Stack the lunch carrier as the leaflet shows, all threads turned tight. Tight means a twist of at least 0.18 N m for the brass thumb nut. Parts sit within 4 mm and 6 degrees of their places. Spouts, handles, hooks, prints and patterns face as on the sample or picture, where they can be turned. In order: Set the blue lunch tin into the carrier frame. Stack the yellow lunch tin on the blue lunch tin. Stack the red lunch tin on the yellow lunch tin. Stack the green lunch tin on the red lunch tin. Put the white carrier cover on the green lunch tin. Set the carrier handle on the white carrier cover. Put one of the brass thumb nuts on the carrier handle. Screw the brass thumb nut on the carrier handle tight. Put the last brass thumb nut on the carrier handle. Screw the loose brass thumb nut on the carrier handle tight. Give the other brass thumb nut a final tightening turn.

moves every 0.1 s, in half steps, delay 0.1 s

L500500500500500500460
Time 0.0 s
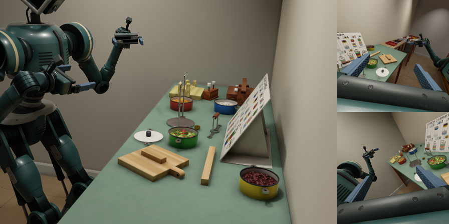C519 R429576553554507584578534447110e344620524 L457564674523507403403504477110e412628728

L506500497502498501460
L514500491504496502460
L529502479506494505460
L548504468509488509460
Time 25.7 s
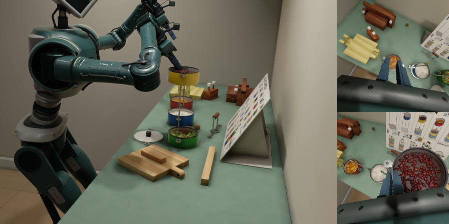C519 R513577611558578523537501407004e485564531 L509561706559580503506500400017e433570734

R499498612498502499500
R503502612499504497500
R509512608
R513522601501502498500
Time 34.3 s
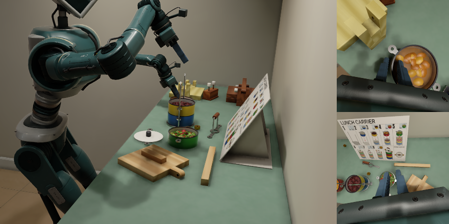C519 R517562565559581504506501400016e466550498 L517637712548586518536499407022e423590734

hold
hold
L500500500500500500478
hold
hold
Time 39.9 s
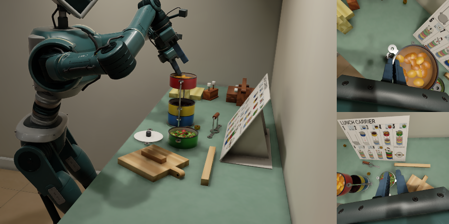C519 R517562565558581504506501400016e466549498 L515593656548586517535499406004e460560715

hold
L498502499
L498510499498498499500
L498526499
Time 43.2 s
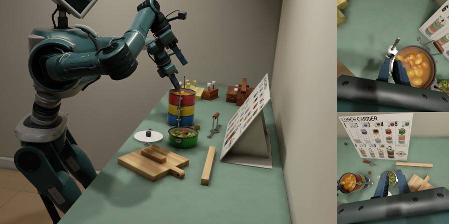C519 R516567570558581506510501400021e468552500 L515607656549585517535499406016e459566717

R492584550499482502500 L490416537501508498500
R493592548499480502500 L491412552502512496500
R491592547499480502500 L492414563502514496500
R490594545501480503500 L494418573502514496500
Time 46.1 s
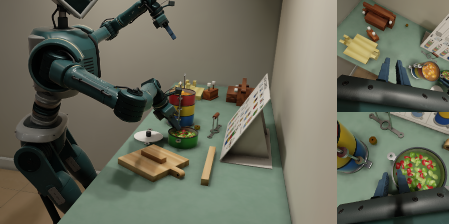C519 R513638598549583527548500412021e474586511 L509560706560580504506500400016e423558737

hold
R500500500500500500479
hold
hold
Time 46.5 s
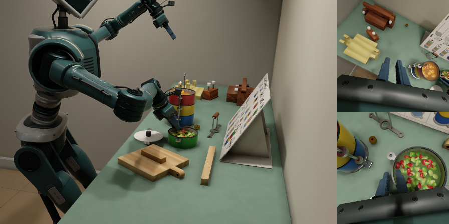C519 R513638598549583527548500412012e474586511 L509560706560580504506500400016e423558737

hold
hold
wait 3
R500492500
R502482501
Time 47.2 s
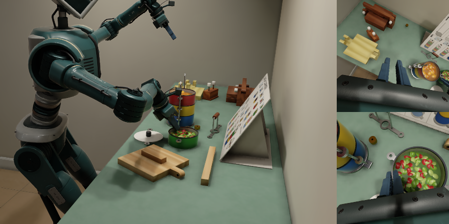C519 R513638598549583527548501412004e474586510 L509560706560580504506500400016e423558737

R507460504
R512438506
R519416515499498497500
R530406520499496497500e520450522
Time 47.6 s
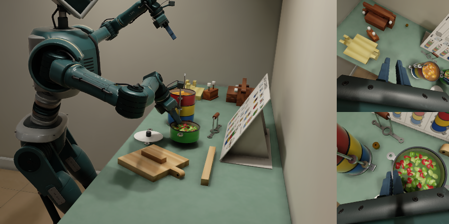C519 R515630599548583528548501412004e475583511 L509560706560580504506500400016e423558737

R542404528e524448533
R548408538499496497500e526450545
R549410545499496497500e527452552
R549412550497496496500e526452558
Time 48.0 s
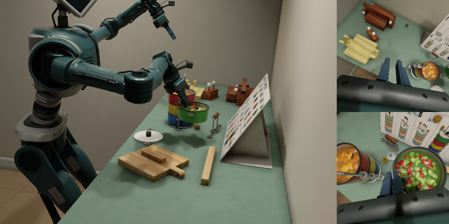C519 R524611606547583529550502413004e480573517 L509560706560580504506500400016e423558737

R543416556e522454566
R538416562499496497500
R527422570499496497500
R517422576499496497500
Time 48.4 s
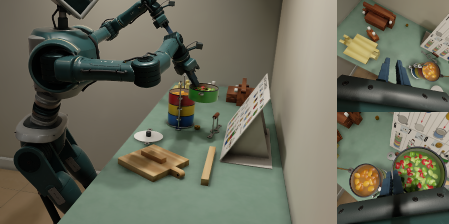C519 R534592620547583531553502415004e485562534 L509560706560580504506500400016e423559737

R496432581499496497500
R480440582499496497500
R460454583
R444464579499496497500
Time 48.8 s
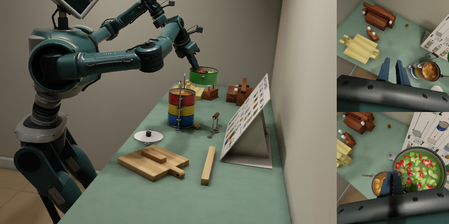C519 R532581635546583532555502416004e486556547 L509560706560580504506500400016e423559737

R429484572
R427502559498496499500
R436524546
R449538532
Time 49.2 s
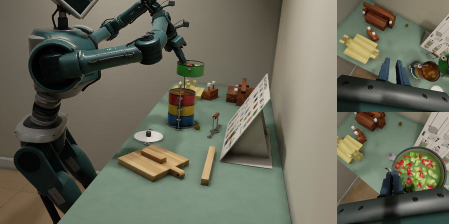C519 R518579650545583533557502418004e484552559 L509560706560580504506500400016e423559737

R468544517
R486540506
R496530500
R498518499499498497500
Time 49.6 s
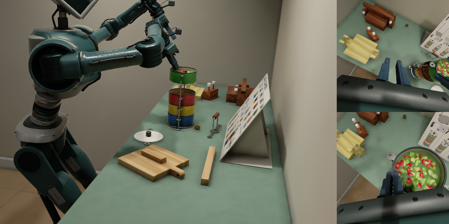C519 R512588653545583533557502418004e484555562 L509560706560580504506500400016e423559737

R498506499
hold
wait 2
R500498500496500498500
R500500500
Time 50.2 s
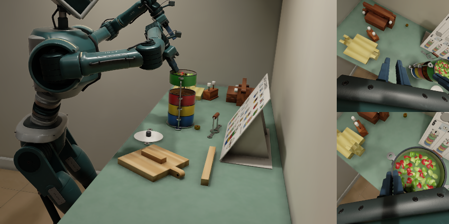C519 R512590653545583534558502418004e485557562 L509561706560580504506500400016e423559737

R500504500496500495500
R500508500
R498510499
R498510499
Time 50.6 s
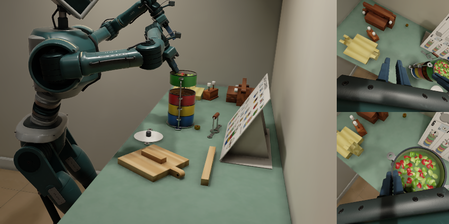C519 R512591653546583532558500418004e485557562 L509561706560580504506500400016e423559737

R501508498
R501508498
R500508500
R498508499
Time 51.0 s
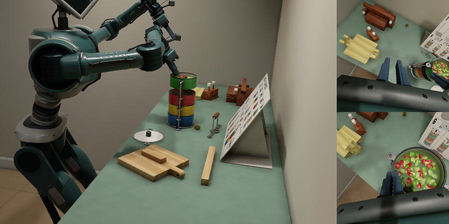C519 R512594653546583532558500418004e485558562 L509561706560580504506500400016e423559737

R498508499
R499510497
R500510500
R500510500
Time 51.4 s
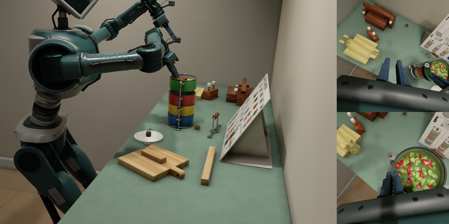C519 R512597653546583532558500418004e485560562 L509560706560580504506500400016e423559737

R498496499
hold
hold
hold
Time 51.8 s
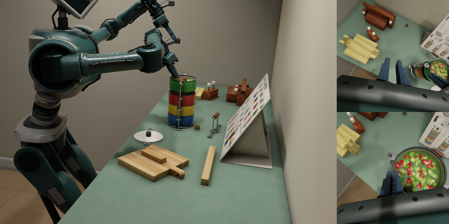C519 R512597653546583532558500418004e485560562 L509561706560580504506500400016e423559737

hold
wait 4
R497500501
R497502501
R497504501
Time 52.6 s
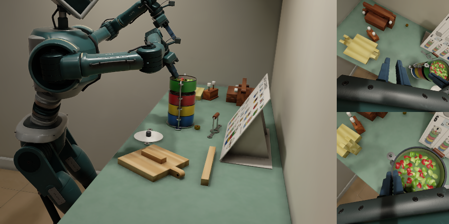C519 R512597654546583532558500418004e485560562 L509560706560580504506500400016e423559737

R500506500
R501506498
R499506497
R498506499
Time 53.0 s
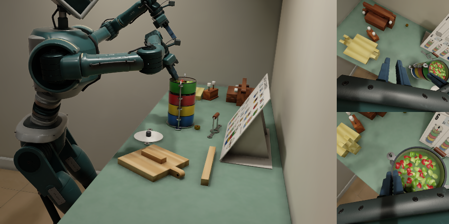C519 R512599653546583532558500418004e485561562 L509561706560580504506500400016e423559737

R498506499
R500504500
R500502500
hold
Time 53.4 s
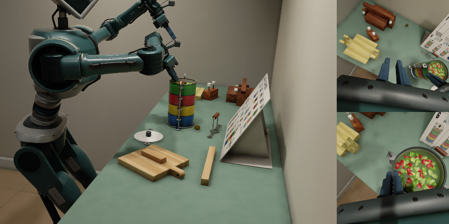C519 R512601654546583532558500418004e485562562 L509561706560580504506500400016e423559737

R498500499
hold
hold
R500498500
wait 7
R498498499498500499513
R500500500500500500500
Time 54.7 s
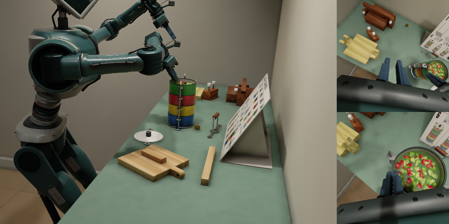C519 R512601654546583532558500418004e485562562 L509560706560580504506500400016e423559737

R500502500
R501504498
L500500500500500500521
R500498500 L499500493
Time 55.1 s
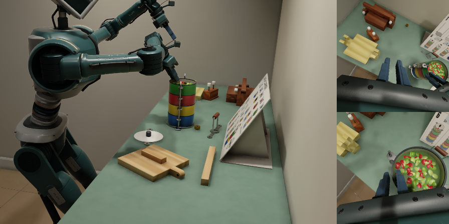C519 R512601653546583532558500418017e485562562 L509560706560580504506500400018e423559737

R500492500 L496500482500502500500
R500476496 L491506461500504500500
R500458487 L484514440499506502500
R503442468 L480528417501510503500
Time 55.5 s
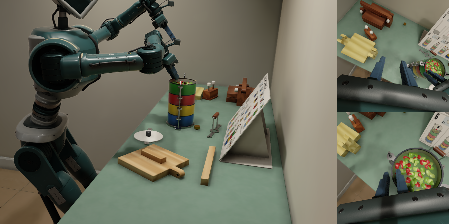C519 R512598653546583532558500418017e485561562 L508561700560580503504500400037e424559737

R504434448500502500500 L477542405501512503500
R505434426 L477554400501512503500
R506438411501502498500 L477560400500512504500
R507446400 L477562400500514504500
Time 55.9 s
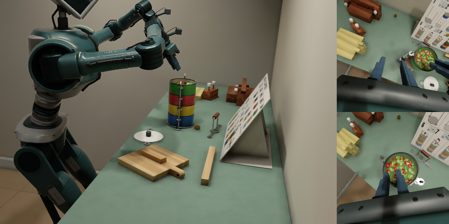C519 R513583638547582532557500418017e485554548 L503572678558581498495501400037e431559735

R506452397502502501500 L476562402500514504500e543500482
R505456395 L475564404499514502500e545500478
R505460395 L477564405499512502500
R506462393501502498500 L477566405500512504500
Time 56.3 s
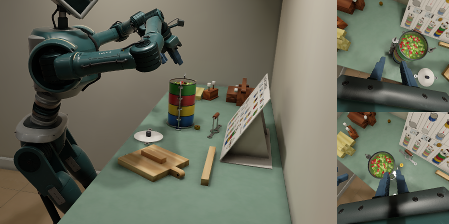C519 R514574619547582533556501417017e484552534 L498584661557582493487501401037e438559732

R509464392 L477566405500512504500
R508468389 L476566407501514503500
R505470390500502500500 L476568407501514503500
R505474390 L478568408501514503500e570524435
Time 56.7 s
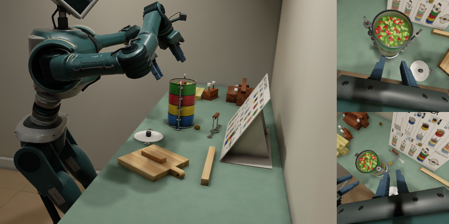C519 R515567597548581533555501417017e477552514 L494597641554583489478501402037e452562722

R506476388 L478570408499512502500e566526428
R508482394502502501500 L477570409498512504500
R506486406 L477572409500512504500
R504492428 L480574413501514503500
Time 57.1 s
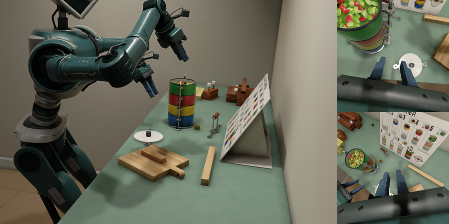C519 R516563574549581533554501416017e467555498 L489612622551585484469500405037e467568707

R502494452 L479578415499514502500
R502500474 L480576425499512502500
R502500492501500498500 L483570437499508502500e517542437
L488556453499506502500e510528454
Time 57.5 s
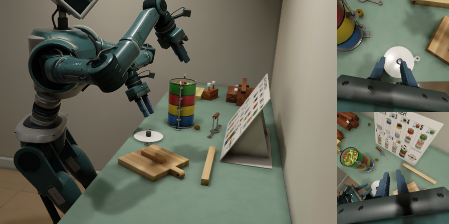C519 R517562565549581533554501416017e461557492 L485628605548586480461500408037e474579691

L492538471
L496520487
hold
hold
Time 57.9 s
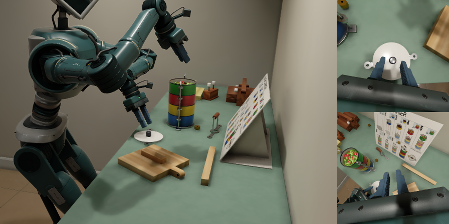C519 R517562565550580533554501416017e461557491 L484635599547586479460500409037e476583684

L502500501
L504506497
L506514497
L510524494
L513530493
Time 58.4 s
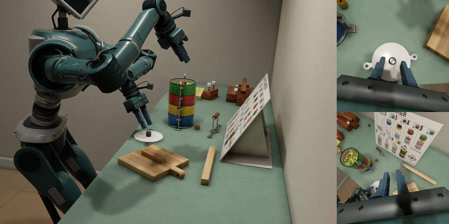C519 R517562565550580533554501416017e461557491 L484637599547586479460499409037e476584684

L510532494
L506528497
L504520497499502502500
L500512500
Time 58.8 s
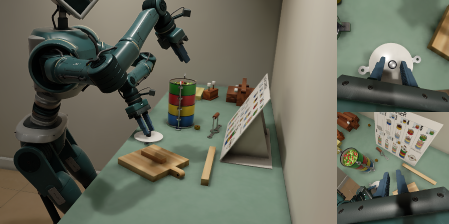C519 R517562565550580533554501416017e461557491 L486643598547586479460499409037e475588683

L499506502500500500500
L500502500
hold
L500500500500500500463
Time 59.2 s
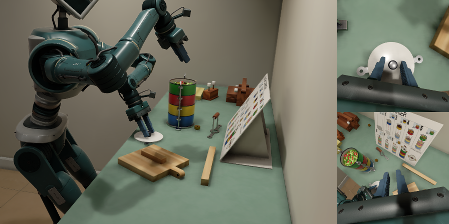C519 R517562565550580533554501416017e461557491 L486644598546586479459499409037e475589683

hold
hold
hold
hold
